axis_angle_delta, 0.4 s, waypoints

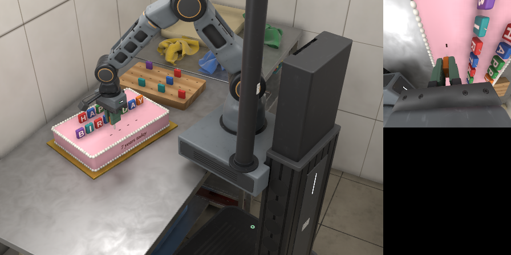R 393 277 133, 1 0 -100, 100 2 1, 11. Base. Camera -643 1088 1082, 52 -60 -61, -76 -65 0

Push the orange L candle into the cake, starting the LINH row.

position: 0.2 1.8 -0.2; rotation: 0.01 0.01 -1.00 4.3; gripper: 0.0
base: 0.0 0.0 0.1
